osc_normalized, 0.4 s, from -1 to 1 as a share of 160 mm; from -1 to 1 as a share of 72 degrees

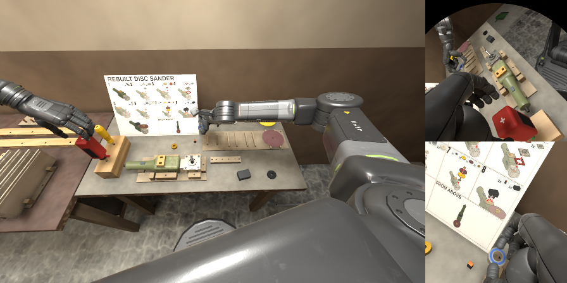R 523 -106 110, 3 34 -94, 100 -8 0, 12, tips 17 27 107, 17 64 108, 6 44 66, -10 42 59, -22 41 53. L 494 318 251, 0 0 -100, 35 94 0, 62, tips 15 -8 124, 21 -85 125, 4 -86 125, -12 -86 122, -28 -88 109. Base. Head -17 53. Camera 66 -21 641, 56 -18 -81, -30 -95 0

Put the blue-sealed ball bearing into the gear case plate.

[-0.472, 0.266, 0.105, 0.003, 0.001, -0.073, 1.00, 0.000, 0.000, 0.000, 0.000, 0.000, 0.000, 0.000, 0.003, -0.006, 0.001, 0.003, -0.007, -0.001, 0.003, -0.006, 0.000, 0.000, 0.000, 0.000, 0.000, 0.000, -0.30, 0.000, 0.000, 0.000, 0.000, 0.000, 0.000, 0.000, 0.000, 0.000, 0.000, 0.000, 0.000, 0.000, 0.000, 0.000, 0.000, 0.000, 0.000, 0.000, 0.000]
